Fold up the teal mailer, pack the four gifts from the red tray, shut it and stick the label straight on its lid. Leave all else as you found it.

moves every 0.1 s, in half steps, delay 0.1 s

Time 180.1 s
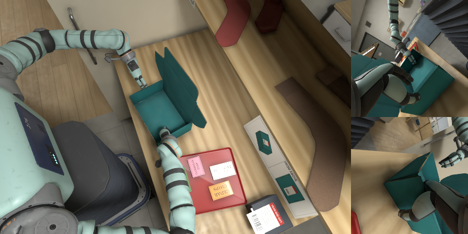C567 R495721320535592515450505586030t513518604i518561605m504560605e502654226 L462698376524597495449517584030t512482604i517440605m503439606e369660399

L504504481528498490500e496512493
R500498498t500505500i500495500m500495500 L502514483525498492500t500499500i500501500m500502499
R500498498502500502500 L499526488518498496500t501492499i500506499m500504499
R501498496t500505500i500494500 L499536494512498499500t501498500i500501500m500502500
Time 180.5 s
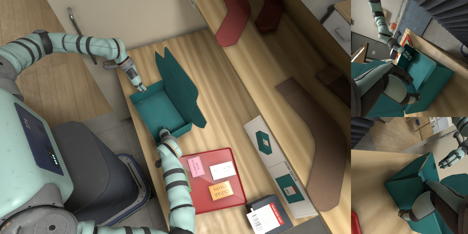C567 R495720320535592516450505586028t513519604i518560605m504560605e502654226 L463700373531594516448502585030t512482604i517439605m503440606e368662398

R501498496502498502500t500504500i500494500m500495500 L499546496t501491498i500505499m500504499
R501498496502498502500t500504500i500494500m500495500 L499548496502498502500t500501500i500500501m500502500
R501496496502498502500t500504500i500494500m500495500 L498544498502498502500t500496499i500503499
Rt500504500i500494500m500495500 L498540498504500501500t501487496i500509497m500505498
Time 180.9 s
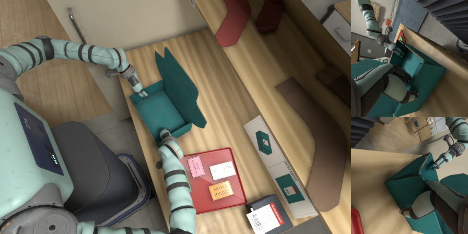C567 R495721320534592518449502586016t513524604i518552606m504553605e502653225 L463710372530593522447497585019t513476603i517444605m503444605e368666395

Rt500504500i500494500m500495500 L500538498t500502501i500501500m500500501
R498498498t499504500i500499500m500495500 L500528498t500494499i500505499m500503499
Rt499500500m500495500 L498510498498500498500t501485494i500510497m500505498
Rt500502499i500496499m500499499 Lt504469485i499521491m500512495
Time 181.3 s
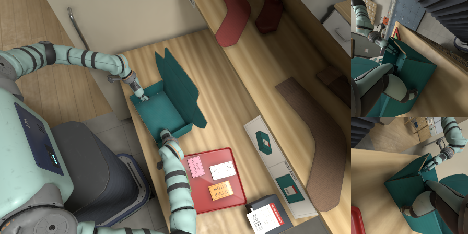C567 R495720319534592518449502586008t513527605i518547606m504548606e502653225 L463719372530593523447495585014t513473603i517448604m503446605e368670392

Rt502517494i499487495m500496497 L498496500498500498500t504472485
Rt504531486i498479490m500492495 L498498500495502497500i498519491m501509497
Rt506538479i498476487m500489494 L498496498491504496500t503473485i497520490m501509497
L498496498490506494500
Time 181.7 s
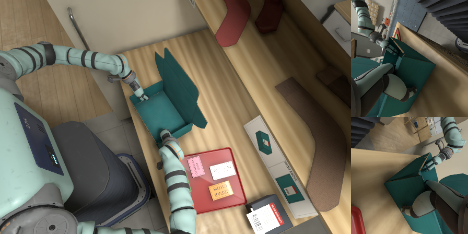C567 R495721319534592518449502586004t513528604i518545605m504546604e502653225 L463719372531593521447499585003t514467602i520452603m503451603e367670392

L498496500490506492500
Ri498477486 L498496500488506492500
L498496500489504494500
L498496498493504495500
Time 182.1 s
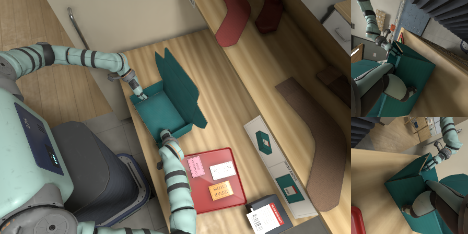C567 R495721319533592518448502586003t512529604i517544605m502545604e502653225 L463719372537592511451509587003t513467602i518452604m504451604e366671391

L500496498497502497500
L500496498
hold
hold
R500500498t504530485i498481490m502493497 L499502494507496505500t503479490i499516493m500508496
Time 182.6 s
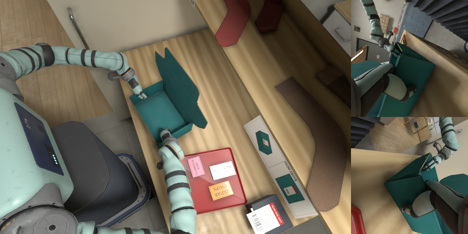C567 R495721319533592518448502586003t512529604i518544605m502545604e502653225 L463719372539592508453513587003t513467602i518452604m504451604e365671391

R500502500498500498500t503526488i499484492m502494497 L500508492517492511500t502484493i499513495m500506497
R502504498497500497500t503522491i499486494m502496498 L502512491519490512500t502487495i500511496m500505498
R502508498497500497500t502520492i499488494 L503516493519490512500t502489496i500509497m500503499
R502512500t503518493i501489495m500497498 L503520495512494508500t503490497i500507497m500502499
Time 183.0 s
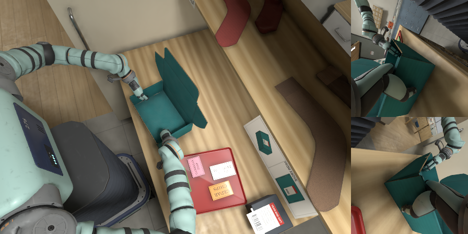C567 R495721319535592517448503586004t512529604i516545605m504545604e502653225 L463720372533593518448501585004t512468602i517452604m503452604e367670392

R504516499t503516494m500497499 L502524498t503491497i500506498m500501500
R504520499t503516495i499490496m500498500 L502522500i500504499
R502522500t503515495 L500522500t503491497i500503499m500499500
R502520498t503515496i498491497m500497499 L500522500t502491497m501500500
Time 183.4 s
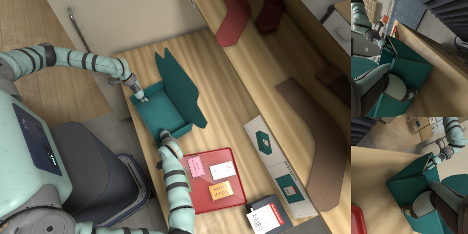C567 R495722319536592517449504586004t511528604i519544605m504546604e501654226 L463722371529593524446496584005t512471603i518454604m503452604e369671391

R503518497498500500500t503515496
Ri500492497 Li500502499
Rt503514496 Lm499500500
Rm500498499 Lm499500500
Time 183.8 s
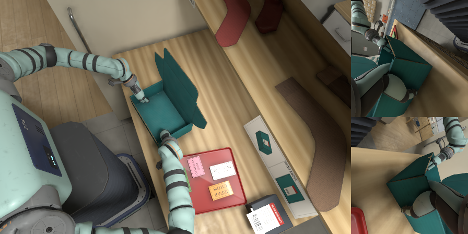C567 R495722319535592516449504586005t510527605i517544605m504545605e502654227 L463723371528593524445495584006t512472603i517454603m504452604e369671391

hold
Lt502491498
Rt503511497i499494498 Lt502493498i500501500
R506510499t501504499i500498499m500499500 L501510504t501498500
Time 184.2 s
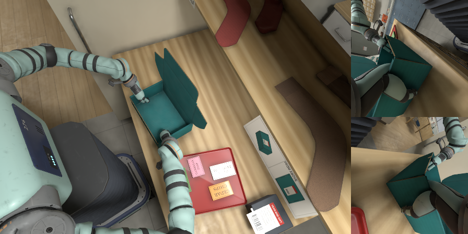C567 R495722319535592516449504586005t510527605i518544605m504545604e502654227 L463723371527593524445494583006t511472603i518454603m503452604e370671391

R506504499t500499500i500501500m500501500 L501502504t500501500i500499500
R506500499t500498500i500501500m500501500 L501496504i500499500m500498500
R504496499t500498500i500502500m500502500 L500492502t500502500i500498500m500497500
R503490497t500498500i500502500m500503500 L500486500t500502500i500497500m500496500
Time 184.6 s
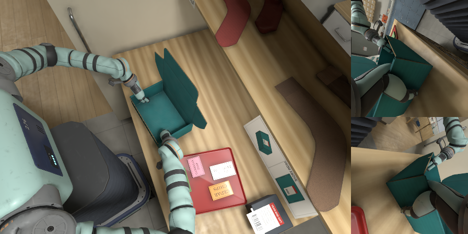C567 R495722319535592516449505586008t511526605i518546606m504546605e502653226 L463722371528593524446494584009t512473604i518452604m503452604e369671391

R502486498t500495500i500507500m500506500 L498484500t500506500i500493500m500492501
Rt501491500i500515499m500512500 L498486498t501507500i500489501m500491501
R497494497t502493499m500511500
Rt502496500i500508500 Lt501504501m500496501
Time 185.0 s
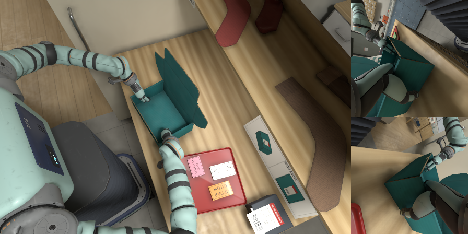C567 R496721319535592516449505586019t511521605i518553606m504553605e502652226 L463720372529593524446495584020t512478604i518446604m503444604e369670392

Lm500498501
Rt501500500 Le500512492
L500498498m500499500e497534470
Rt500501500 Le497554447
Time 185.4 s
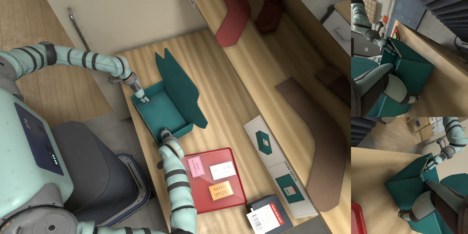C567 R496720319535592516449505586031t512517605i518561606m504560605e502652226 L463720371529593524446495584029t512482605i518440605m503440605e368671391

Le500560434
Le507560429
Le512556424
Le518548424
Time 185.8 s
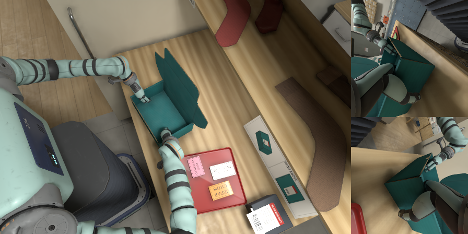C567 R496720319535592516449505586030t513518605i518561606m504560605e502652226 L463720371529593523446496584030t512482605i518440605m503439605e368683378

Le514528450
hold
L498498500
hold
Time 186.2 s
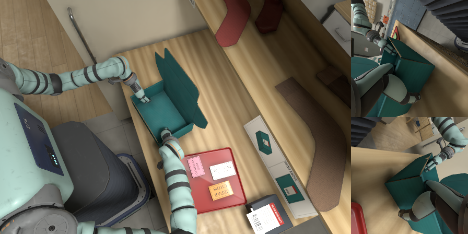C567 R496720319535592516449505586030t513518605i518561606m504560605e502652226 L463720371529593524446495584030t512482605i518440605m503439605e371689368

L498498498
R498488498t500496500i500504500m500505500 L498488498
R498462498t500490500i500510500m500510500 L500464498
R500434498500502500500t500485500i500515500m500515500 L500440498t500504500i500495501m500496500
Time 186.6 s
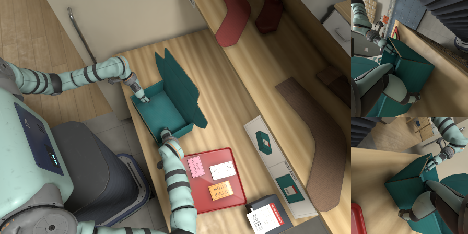C567 R496720319535592516449505586031t513518605i518561606m504561605e502652225 L463719371529593524446495584030t512482605i518440605m503439605e370689368

R499416496500504502500t500484500i500515500m500515500 L498422500t500510500i500490501m500490500e513482532
R500418490501512504500 L500412508497506497500t500515500i500485500m500485500e514476538
R503442477503528505500 L503412522491516488500t500512500e514470544
R508466463506544509500 L504416538484524481500e510466545
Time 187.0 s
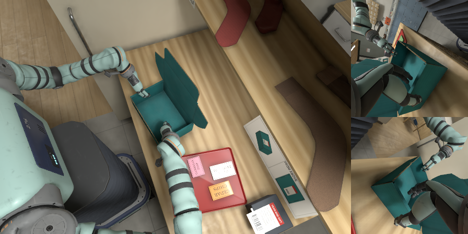C567 R496704318535593515453504588064t512501605i518578606m503578605e505643222 L463704372530592523447496585046t512490605i518431606m503431605e372685375

R510486453507554513500 L507422552478534474500i500498500m500498500e515466542
R511496448507560513500 L509424561475540469500e525462540
R511500448509564512500 L512426563474542467500e535458539
R512498450509564514500 L510436553477534470500
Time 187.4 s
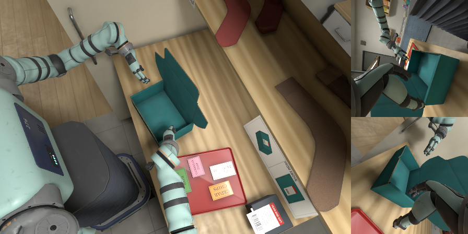C567 R499700308531595506490497599068t512499605i518579606m503579605e501647211 L466686382550587499471518594060t512497605i518424605m503424605e376677385

R512498450507562515500 L504464528488518482500
R511498446507564513500
R511498446509564512500
R511498446509562512500
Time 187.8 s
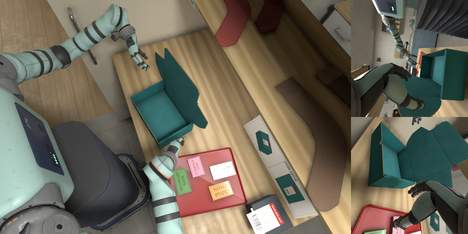C567 R501700297522598499538492592068t512499605i518579606m503579605e495652202 L468678389560578481490531595060t512497605i518424605m503424605e380672389

R513498446507562515500
R513498448507564515500
R512500450507562513500
R510506453507556513500e483512489
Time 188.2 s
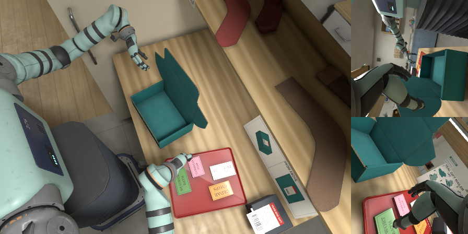C567 R504700285510599498577493563068t512499605i518579606m503579605e490656197 L467678389560578482489530595060t512497605i518424605m503424605e380672389

R509516459505548511500e486510491
R506528470504538507500e485518495
R502544481503524503500
R502544489500512502500
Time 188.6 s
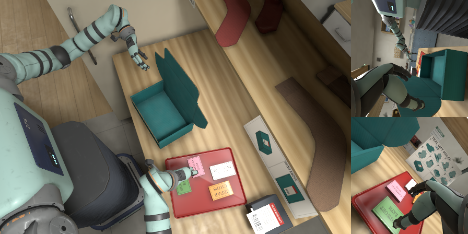C567 R506704277502600501595498531068t512499605i518579606m503579605e486659194 L468678389560578482489530595060t512497605i518424605m503424605e380672389

R499522496
R498504498
L498496498
R498498498
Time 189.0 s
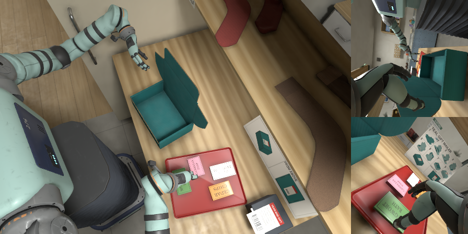C567 R506710275501600501597499526068t512499605i518579606m503579605e484662194 L468678389560578482489530595060t512497605i518424605m503424605e380672389

R498506498
R499528496
R499542496
R498542498
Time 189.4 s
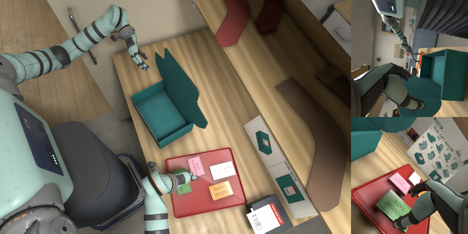C567 R506715275501600500597499526068t512499605i518579606m503579605e483663194 L467678389560578482489530595060t512497605i518424605m503424605e380672389

R498538498
R498532498
R498524498
hold
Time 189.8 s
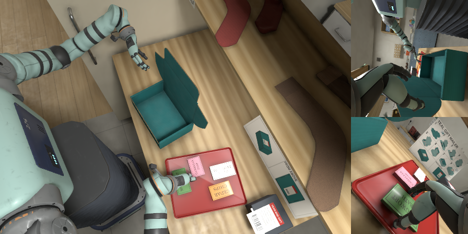C567 R506723275501600500597499526068t512499605i518579606m503579605e481667194 L468678389560578482489530595060t512497605i518424605m503424605e380672389

hold
Rt500501500m500498501
Rt500507500i500494500m500492501
Rt500511500i500489500m500489501
R498502498t500508500i500494500m500493500
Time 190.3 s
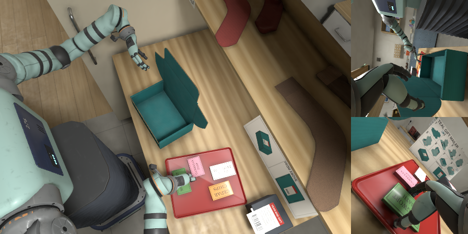C567 R506723275501600501597499526063t512501605i518576606m503577605e480667194 L467678389560578482489530595060t512497605i518424605m503424605e380672389

Ri500499500m500498500
Rt501509500i500498500m500499500
Rt501511500i500495500m500498500
hold
Rt501512500i500493500m500495500
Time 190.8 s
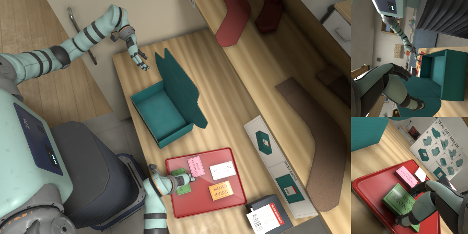C567 R506723275501600501597499526055t512505604i518572606m503573605e480667194 L467678389560578482489530595060t512497605i518424605m503424605e380672389

hold
hold
R500480498
R500454498e515480495
R500424498500498500500e523466493
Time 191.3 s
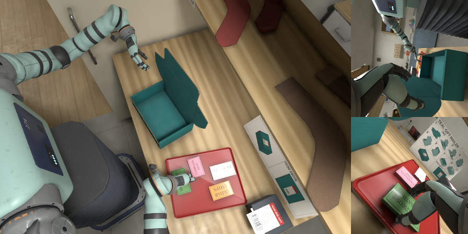C567 R506722275501600501597499526053t513506605i518572606m503572606e481667194 L467678389560578482489530595060t512497605i518424605m503424605e380672389

R498406500500496500500e525464494
R495406515500494500500e527472510
R493418532500492500500e531486530
R493440561500490500500e533504558
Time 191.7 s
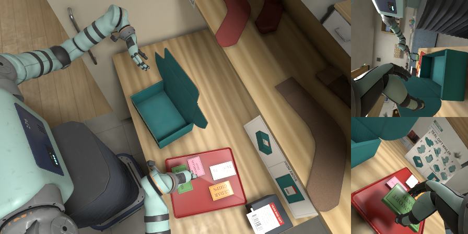C567 R506704276501600501596499529053t513506605i518572606m503572606e486660194 L468678389560578482489530595060t512497605i518424605m503424605e380672389

R492462584500488500500e533520585
R491474598500486500500
R488482603500486500500
R482484604500488500500
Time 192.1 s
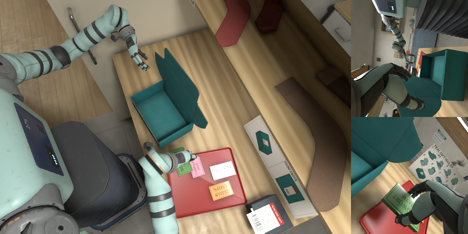C567 R505695293500600501593499537053t513506605i518572606m503572606e493663210 L468678389560578482489530595060t512497605i518424605m503424605e380672389

R473488602502488500500
R467492600502488500500
R462496596502490500500
R455500594502492500500e487502597
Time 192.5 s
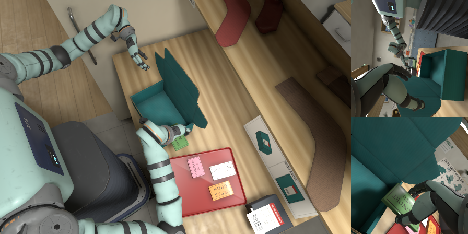C567 R500693316500600500589500546053t513506605i518572606m503572606e494666234 L467678389560578482489530595060t512497605i518424605m503424605e380672389

R449502593502494500500e482500596
R446504592502494500500e474498594
R446506590502494500500e468494589
R449508585502494500500e467490583
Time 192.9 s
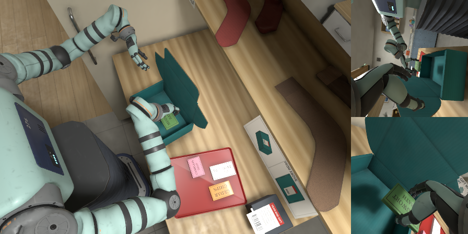C567 R489694337501600500586500550053t513506605i518572606m503572606e490666255 L467678389560578482489530595060t512497605i518424605m503424605e380672389

R454514578502496500500e465488575
R459526566e466492561
R468530550502498500500e471494543
R483520526
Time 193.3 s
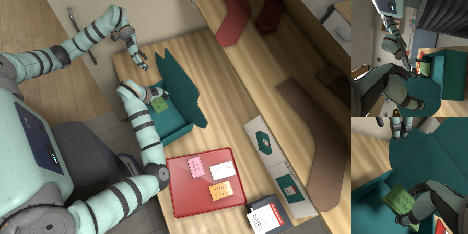C567 R479698355501600500585499553053t513506605i518572606m503572606e482664272 L467678389560578482489530595060t512497605i518424605m503424605e380672389

hold
R499500496502500502500
hold
R499502496
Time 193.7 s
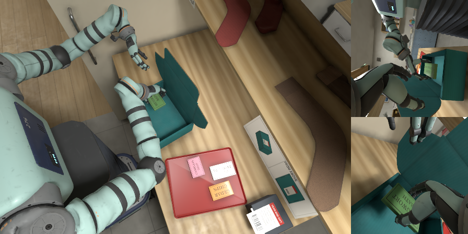C567 R477701359501600500585499553053t513506605i518572606m503572606e480664275 L467678389560578482489530595060t512497605i518424605m503424605e380672389

R500526500
R500554502
R498566500
R498566500
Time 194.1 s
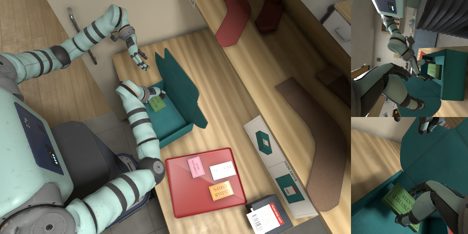C567 R477707360501600500585499553053t513506605i518572606m503572606e479665275 L467678389560578482489530595060t512497605i518424605m503424605e380672389

R500556500e491506504
R500542500e493502506
R500528498
R499518496t500508500i499495500
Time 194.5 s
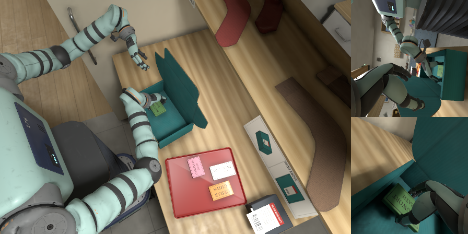C567 R477721360501600500585499553053t513506605i518572606m503572606e476667275 L467678389560578482489530595060t512497605i518424605m503424605e380672389

R499508496t500503500i500498500m500499500
Rt500499500i500501500m500501500
R500498498t500499500i500502500m500502500
Rt500498500i500502500m500502500
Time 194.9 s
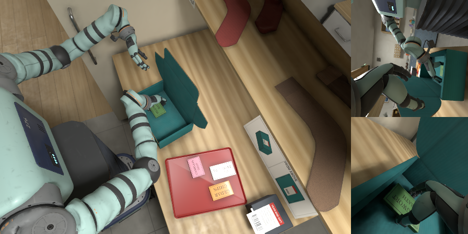C567 R477723360501600501585499553055t513505605i518572606m503573606e475668275 L467678389560578482489530595060t512497605i518424605m503424605e380672389

Rt500498500i500503500m500503500
Rt500494500i500506500m500507500
Rt500492500i500506500m500510500
Rt500494500i500505500m500510500
Rt500498500m500507500
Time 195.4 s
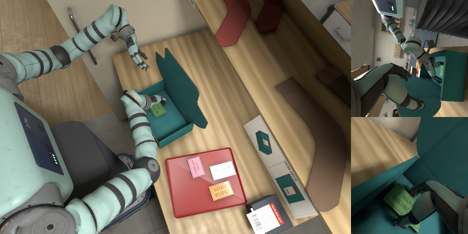C567 R477723360501600501585499553067t512499605i518579606m503578605e475668275 L467678389560578482489530595060t512497605i518424605m503424605e380672389

hold
Rt500503501i500499500m500499500
Rt500507501i500496500m500496500
Rt500511501i500493501m500494500
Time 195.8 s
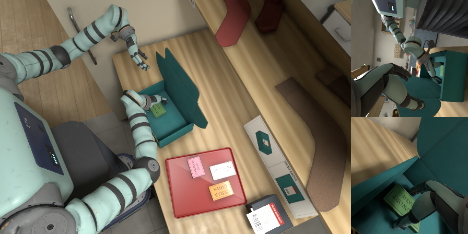C567 R477724360501600501585499553072t512498605i518580606m503584605e475668275 L467678389560578482489530595060t512497605i518424605m503424605e380672389

hold
R499494496t501508500m500496500
R499470496t500493499i500506499m500502500
R500442498t500489498
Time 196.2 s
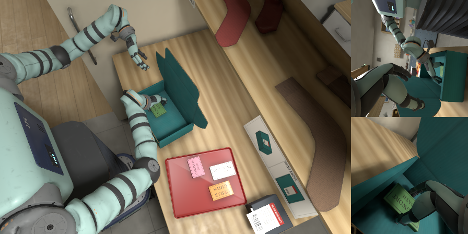C567 R476722360501600500585499553058t513506606i518575607m503578605e476668275 L467678389560578482489530595060t512497605i518424605m503424605e380672389

R500420498t500489498i500506498e517482502
R499432496t500496499i500502499e515482503
R497468497
Rt500501500
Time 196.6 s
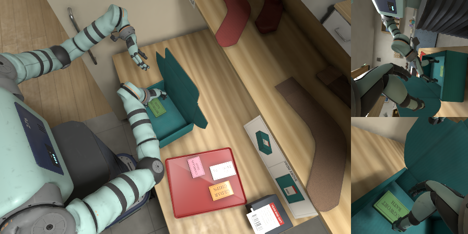C567 R477709360501600501585499553073t513496604i518581605m503581605e479665275 L467678389560578482489530595060t512497605i518424605m503424605e380672389

hold
R500496498
R502484498
R503468495i500501500 L502498498
R509450484498496502500
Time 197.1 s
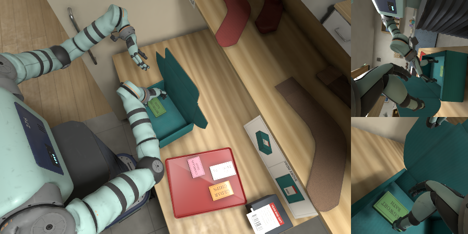C567 R477708360501600501585499553072t513497604i518581605m503581605e479665275 L467678389560578482489530595060t512497605i518424605m503424605e380672389

R515436468498490502500
R530446442500482500500e550490446
R545468418500476498500e561492415
R554486402500472500500e562492390
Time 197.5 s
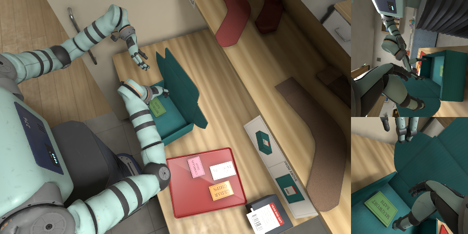C567 R480697354500600500580500560072t513497604i518582605m503581605e486663268 L468678389560578482489531595060t512497605i518424605m503424605e381672389

R560496393498468500500e556486371
R562500390498466500500e546478365 L499496496
R564500392500464500500
R570502399500462500500
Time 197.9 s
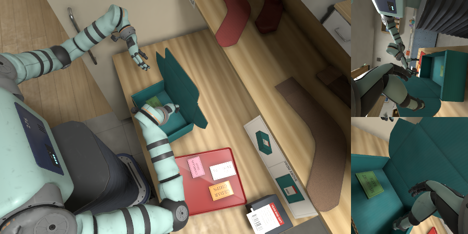C567 R493695332500600500564500577072t513497604i518582605m503581605e498660242 L468678389560578482489530595060t512497605i518424605m503424605e380672389

R575502406498460500500
R583504414498458502500
R593506422498456502500
R599506429500454500500
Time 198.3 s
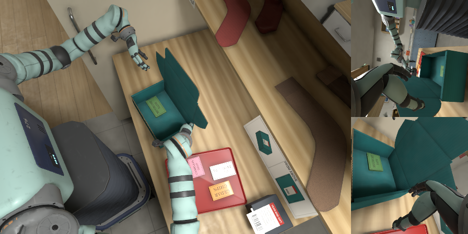C567 R510696311500600500538500593072t513497604i518582605m503581605e501651216 L468678389560578482489530595060t512497605i518424605m503424605e380672389

R604504434500452498500e502476479
R603506438500452498500e501500504
R600510441500452500500
R583518449500458500500
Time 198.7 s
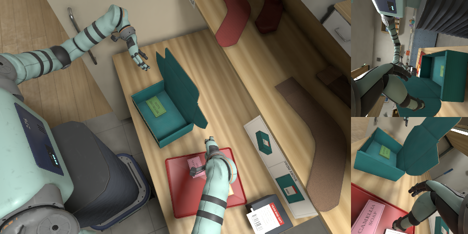C567 R533698296500600500504500600072t513497604i518582605m503581605e501645209 L468678389560578482489530595060t512497605i518424605m503424605e381672389

R565528461502466498500
R541542474500476498500
R521550485498486498500
R507532492
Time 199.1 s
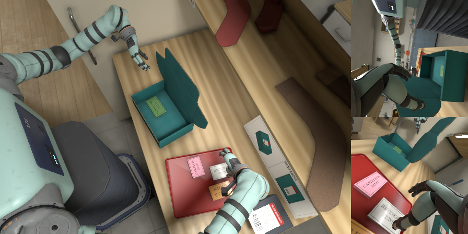C567 R549705288499600501478499598072t513497604i518582605m503581605e502649219 L468678389560578482489530595060t512497605i518424605m503424605e380672389

R500510498500498498500
hold
hold
hold
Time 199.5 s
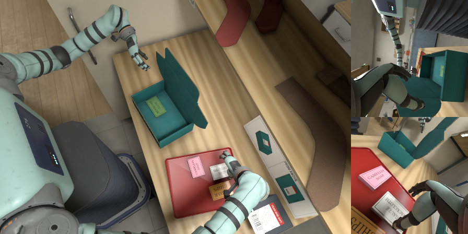C567 R550710287500600500475499597072t513497604i518582605m503581605e502651222 L468678389560578482489530595060t512497605i518424605m503424605e380672389

hold
R498496498
R498494498
hold
hold
